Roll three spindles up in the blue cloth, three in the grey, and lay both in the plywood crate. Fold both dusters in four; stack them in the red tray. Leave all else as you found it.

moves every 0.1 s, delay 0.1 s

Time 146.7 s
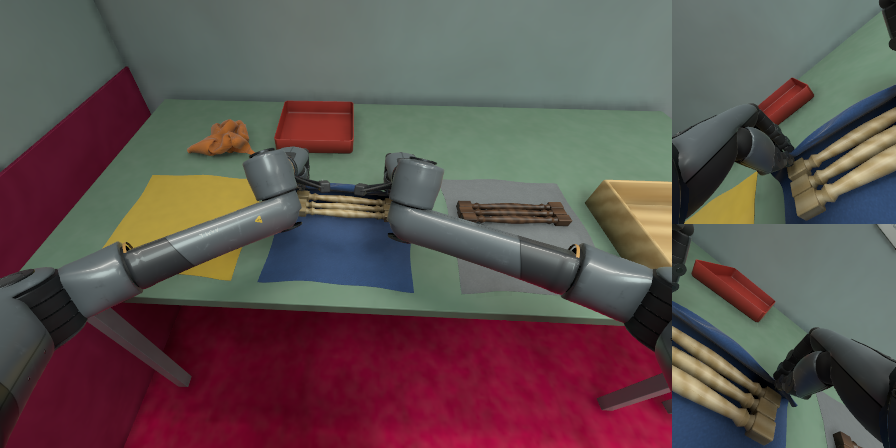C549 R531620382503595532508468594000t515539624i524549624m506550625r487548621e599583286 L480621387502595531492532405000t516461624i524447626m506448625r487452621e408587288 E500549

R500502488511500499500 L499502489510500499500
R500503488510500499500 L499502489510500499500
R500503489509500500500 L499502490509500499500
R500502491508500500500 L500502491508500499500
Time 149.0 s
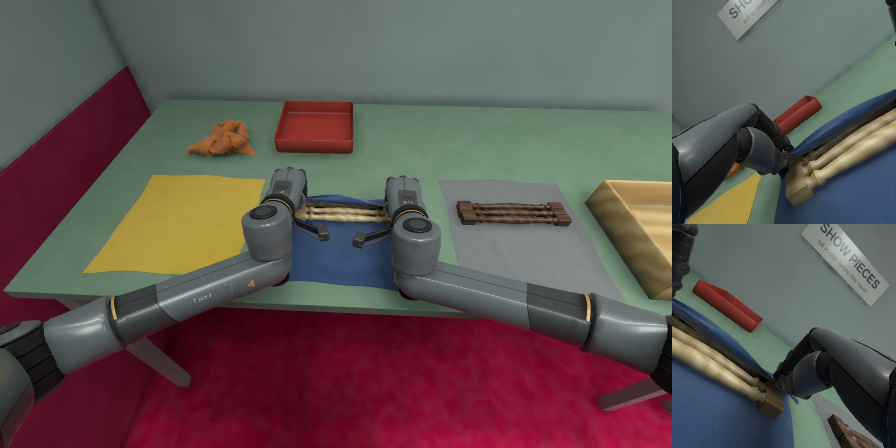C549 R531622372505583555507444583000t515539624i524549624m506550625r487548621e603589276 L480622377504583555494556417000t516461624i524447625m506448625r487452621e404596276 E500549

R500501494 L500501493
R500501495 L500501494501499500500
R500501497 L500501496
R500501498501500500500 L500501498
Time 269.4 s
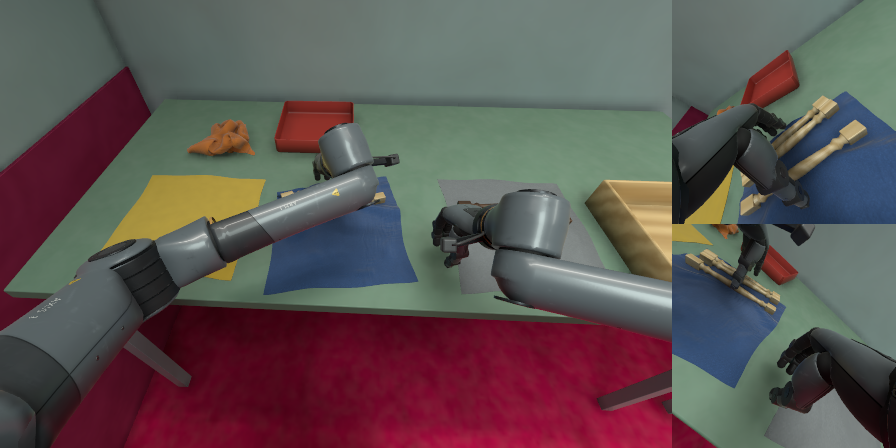C549 R552618337499600501493499600032t517523623i526571625m506571625r485571621e625558256 L501621382498600504524505403096t517510622i529396624m506396625r482396621e435586300 E500549

L497500502501499500500
L498501502501498501500
L499501502
L499500502
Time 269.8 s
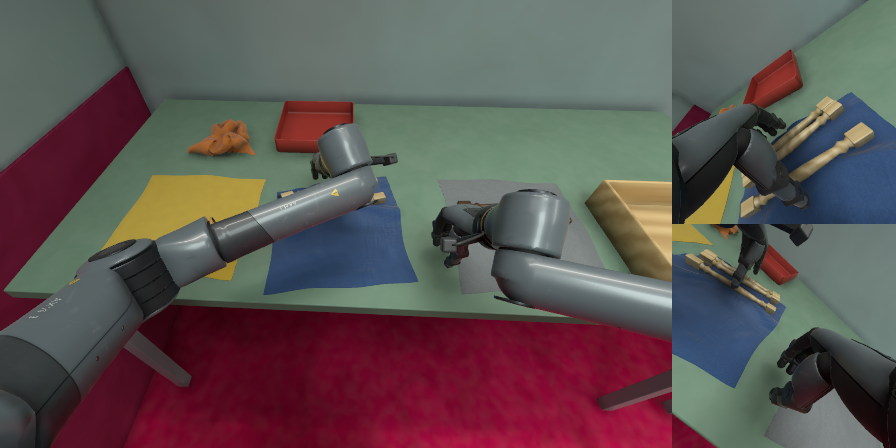C549 R552618337499600501493499600032t517523623i526571625m506571625r485571621e625558256 L500621383498600506526506404096t517510622i529396624m506396625r482396621e435586300 E500549

L499501501
hold
hold
hold
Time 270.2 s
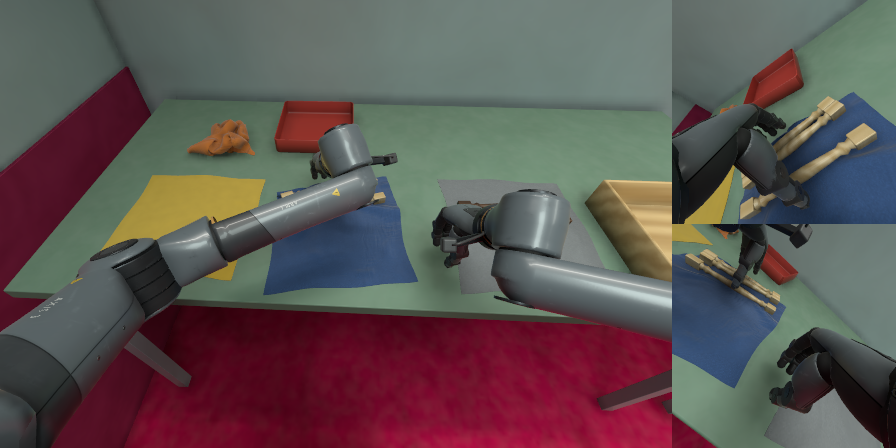C549 R552618337499600501493499600032t517523623i526571625m506571625r485571621e625558256 L500622383497600506527506404096t517510622i529396624m506396625r482396621e436586300 E500549

L499501502500497499500t500503499i500498499m500497499r500497500
L498501503500495499500
L499501504500495499500t500502500m500498500
L500501504500495500500
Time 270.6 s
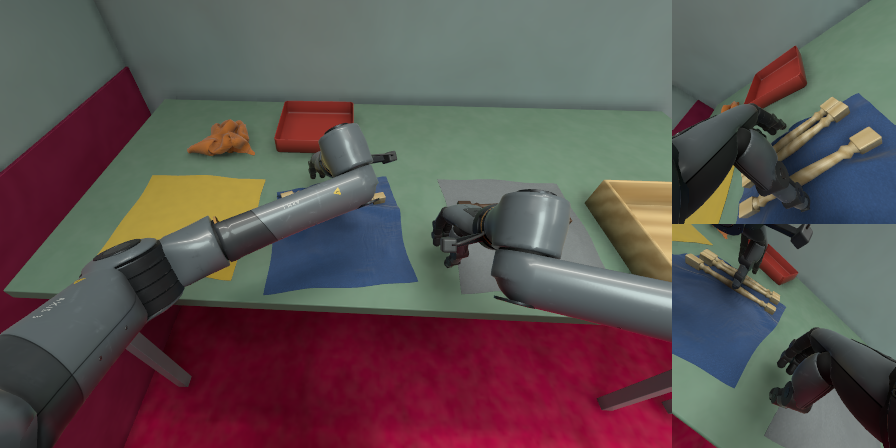C549 R552618337499600501493499600032t517523623i526571625m506571625r485571621e625558256 L499622384498600506531506405096t517513622i529398625m506393624r482393621e436586300 E500549

L500501502500497500500
hold
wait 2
L499501500
L500503500
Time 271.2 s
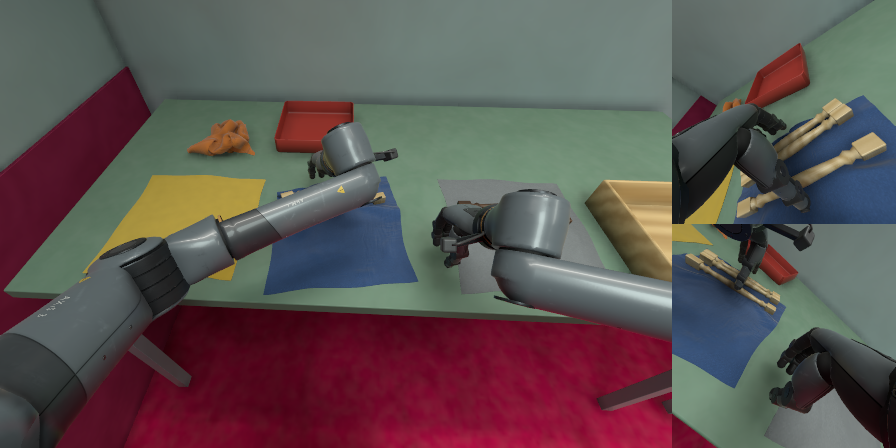C549 R552618337499600501493499600032t517523623i526571625m506571625r485571621e625558256 L499622385498600506535506406096t517513622i529398625m506393625r482393621e438586301 E500549

L500504500
L500505500
L500505500
L500505500
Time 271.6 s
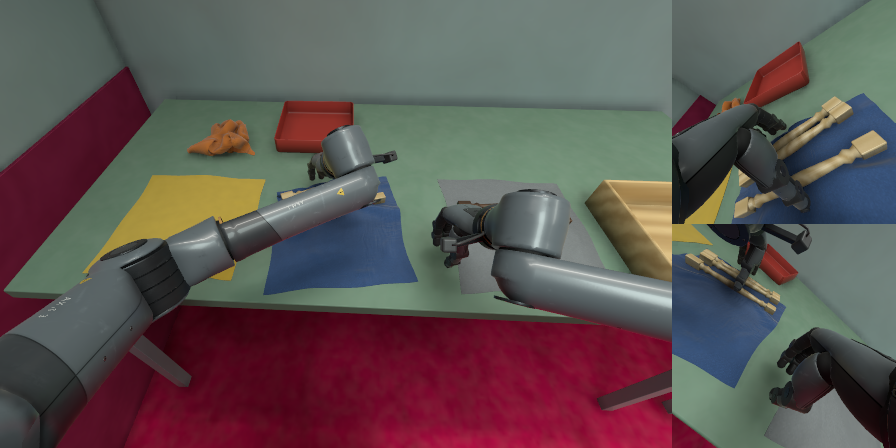C549 R552618337499600501493499600032t517523623i526571625m506571625r485571621e625558256 L499624385498600506535506406096t517513622i529398625m506393625r482393621e438587300 E500549

L500505500
L500505500
L500505500
L500505500
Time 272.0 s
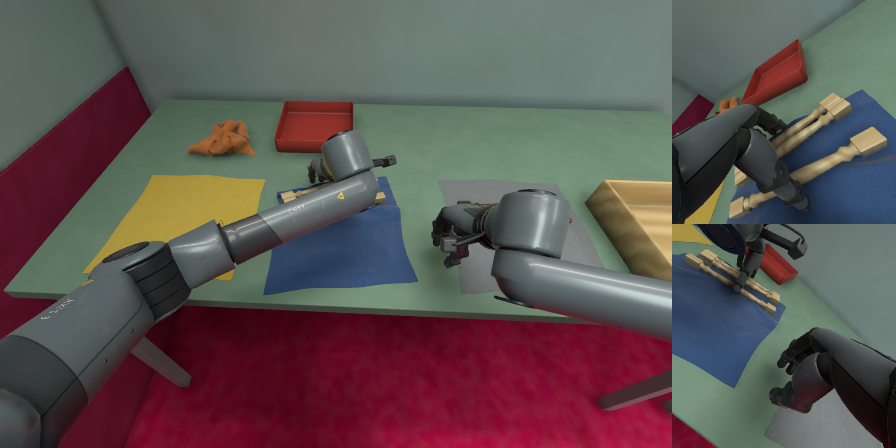C549 R552618337499600501493499600032t517523623i526571625m506571625r485571621e625558256 L499626385498600506534506406096t517513622i529398625m506393625r482393621e438587300 E500549

L500503499
Li500495498
L500500500
Li501494498
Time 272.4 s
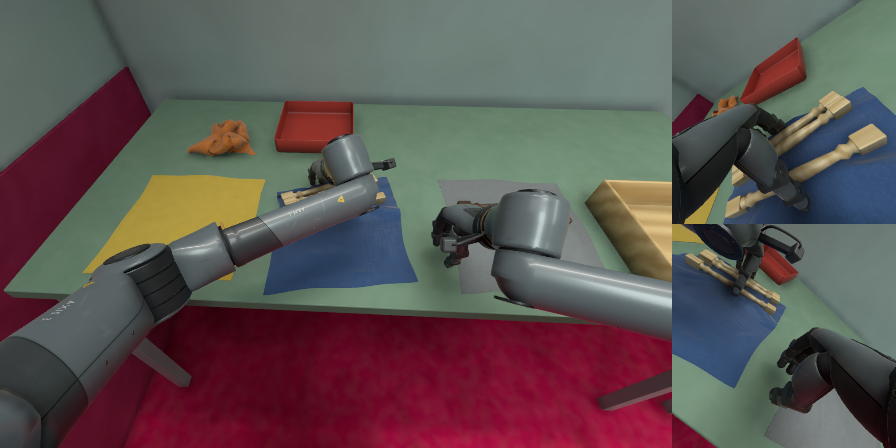C549 R552618337499600501493499600032t517523623i526571625m506571625r485571621e625558256 L499628385498600506535506406096t517513622i529397625m506393625r482393621e438588300 E500549

Li500495498
Li500497499
Lt500496502i500505502m500505500r500505500
Li499510502
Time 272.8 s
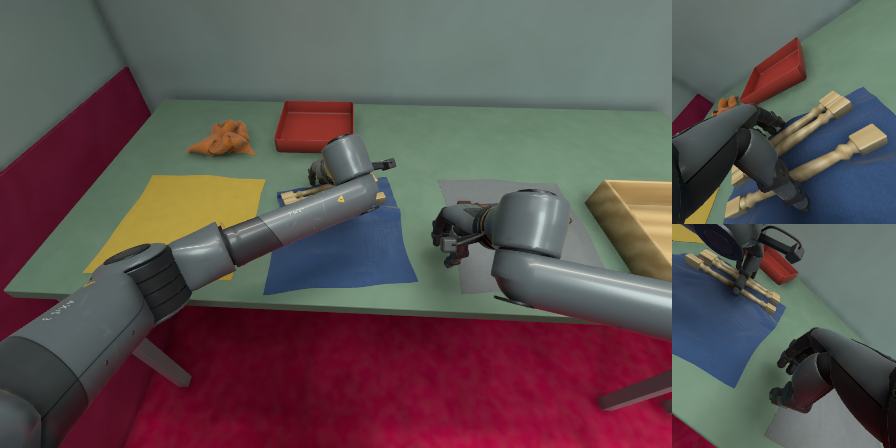C549 R552618337499600501493499600032t517523623i526571625m506571625r485571621e625558256 L499628385498600506535506406096t517513622i529393623m506393625r482393621e439588300 E500549

Lt500494502i500504502m500505500
Lt500494501i500501500m500505500r500504499
Li500498500m500505500
Lm500505500r500504500
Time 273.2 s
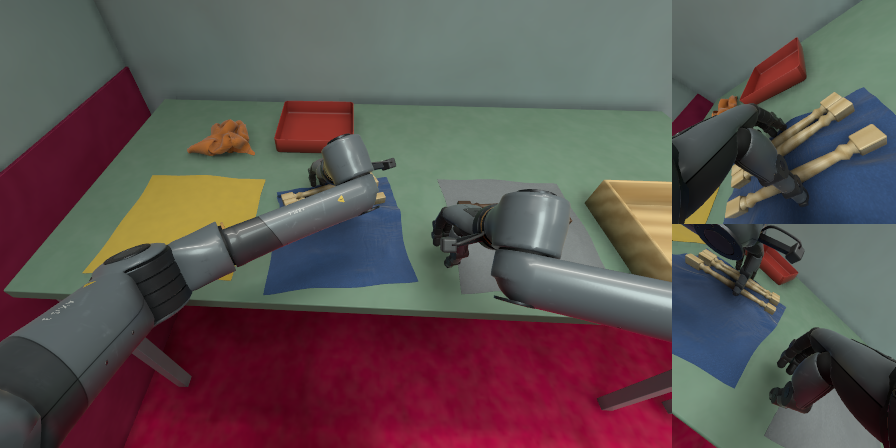C549 R552618337499600501493499600032t517523623i526571625m506571625r485571621e625558256 L499628385498600506535506406091t517507624i529399625m506400625r483399621e439588300 E500549

Lm500505500r501506500
Li500499500m500505500
Lt500503500m500505500r500505500
Lt500505500m500505500r500505500
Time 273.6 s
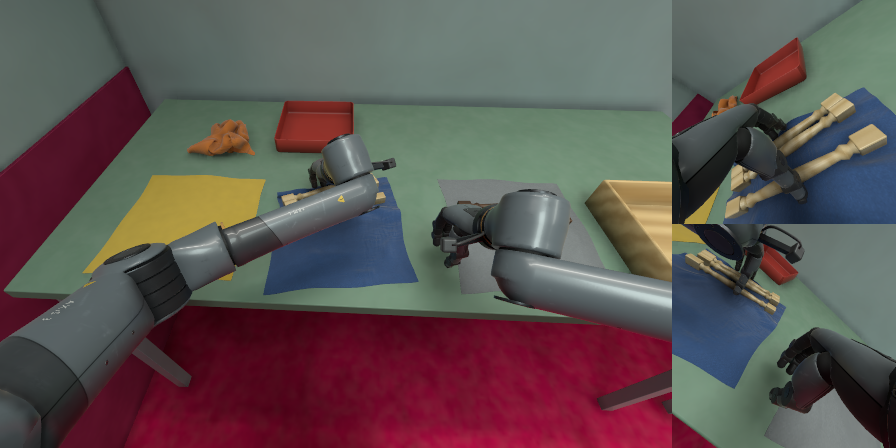C549 R552618337499600501493499600032t517523623i526571625m506571625r485571621e625558256 L499628385498600506535506406086t517505623i529398625m506405625r483406621e439588300 E500549

Lm500505500r500505500
Lm500505500r500505500
Lm500505500r500505500
Lm500505500r500505500
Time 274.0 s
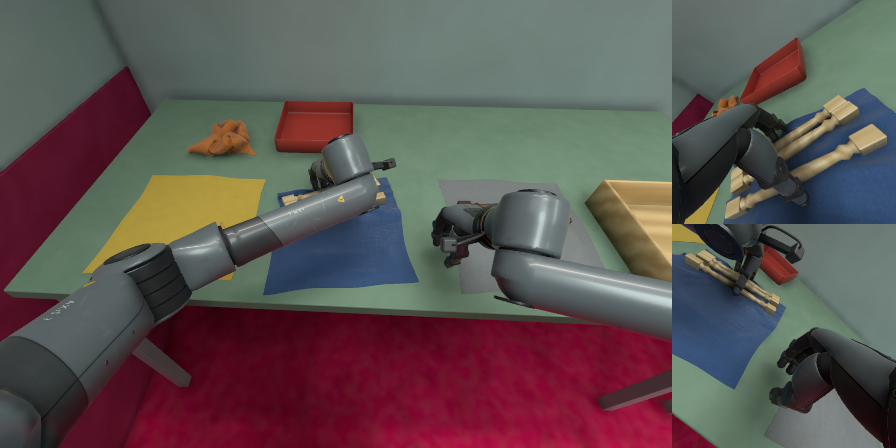C549 R552618337499600501493499600032t517523623i526571625m506571625r485571621e625558256 L499628385498600506534506406088t517509623i529398625m506411625r484412621e439588300 E500549

Lm500505500r500505500
Lm500505500r500505500
Lm500505500r500505500
Lm500505500r500505500
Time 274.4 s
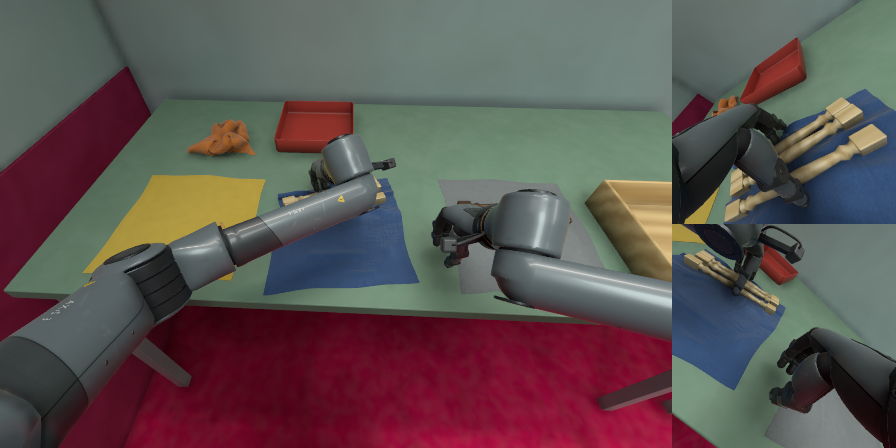C549 R552618337499600501493499600032t517523623i526571625m506571625r485571621e625558256 L499628385498600506535506406085t517509623i529398625m506416625r484418621e439588300 E500549

Lm500505500r500505500
Lm500505500r500505500
Lm500505500r500505500
Lm500505500r500505500
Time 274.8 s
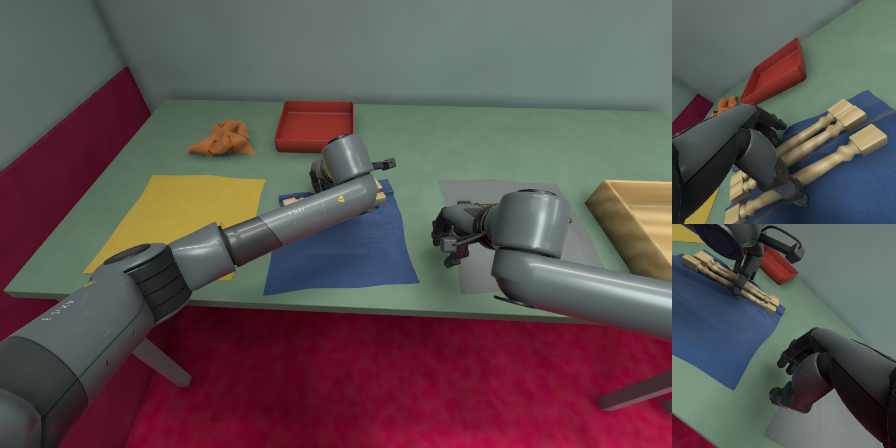C549 R552618337499600501493499600032t517523623i526571625m506571625r485571621e625558256 L499628385498600506535506406083t517509623i529398625m506422625r485424621e439588300 E500549

Lm500505500r500505500
Lm500506500r500505500
Lm500506500r500505500
Lm500506500r500505500
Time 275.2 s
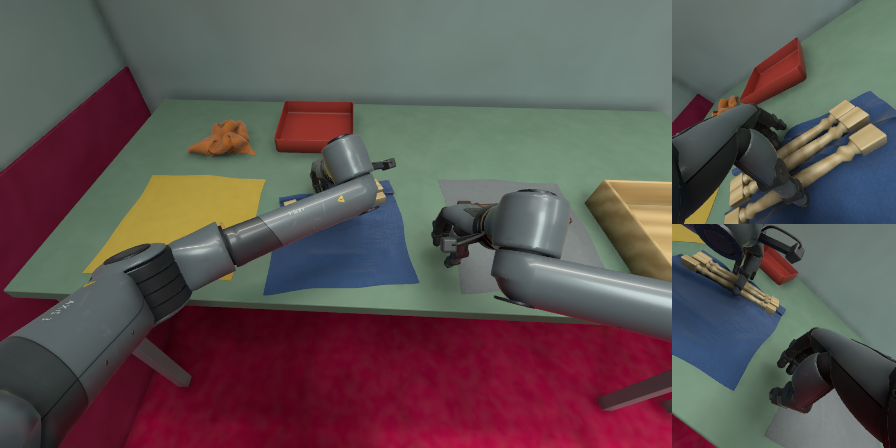C549 R552618337499600501493499600032t517523623i526571625m506571625r485571621e625558256 L499628385498600506534506406080t517509623i529398625m506428625r485430621e439588300 E500549

Lt500494501i500501500m500501499r499488500
Lt500489502i500504501m500501499
Lt500484502i500506501m500502498
Lt500487502m500503499r500497500
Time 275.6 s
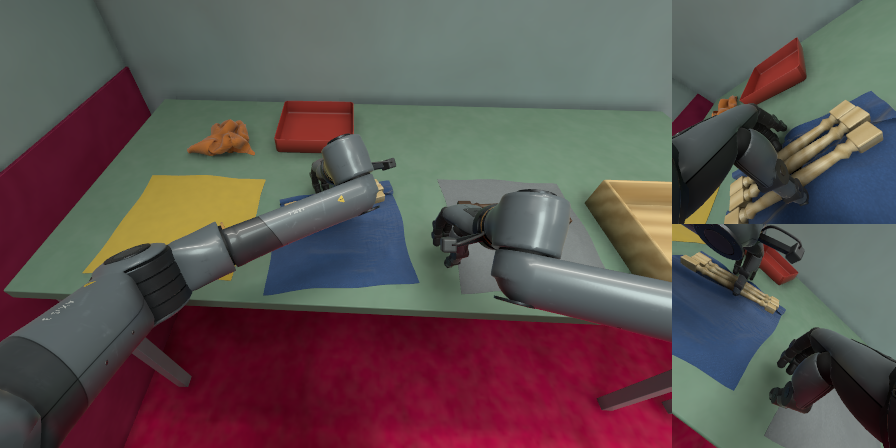C549 R552618337499600501493499600032t517523623i526571625m506571625r485571621e625558256 L499628385498600506534506406072t517505624i528403626m506431625r485423621e439588300 E500549

Lm500504499
Li500498499
hold
Lt500495501i501494499m500504499
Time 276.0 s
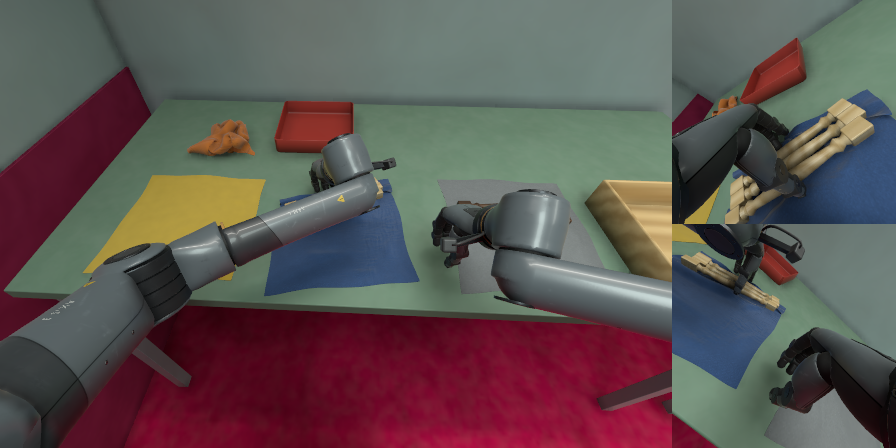C549 R552618337499600501493499600032t517523623i526571625m506571625r485571621e625558256 L499627385498600505534506406064t517500625i527410628m506429625r484420621e439588300 E500549

L500500500t500498500i501492498
hold
hold
hold
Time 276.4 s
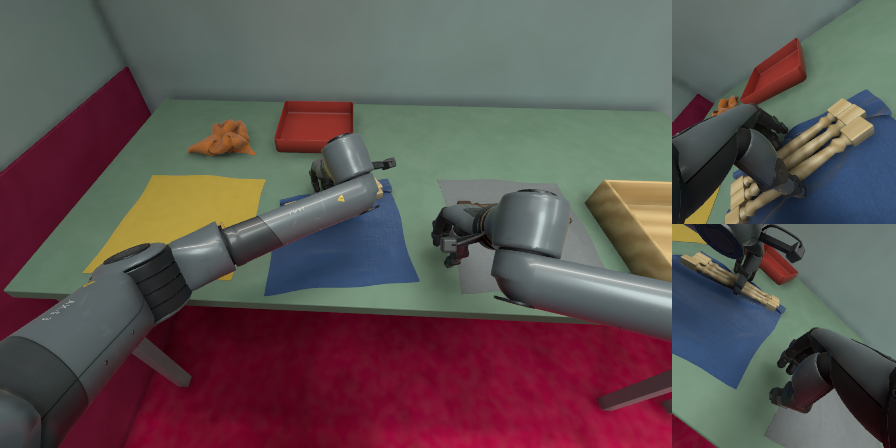C549 R552618337499600501493499600032t517523623i526571625m506571625r485571621e625558256 L499627385498600505534506406067t517501624i528406627m506429625r484420621e439588300 E500549

hold
hold
hold
hold
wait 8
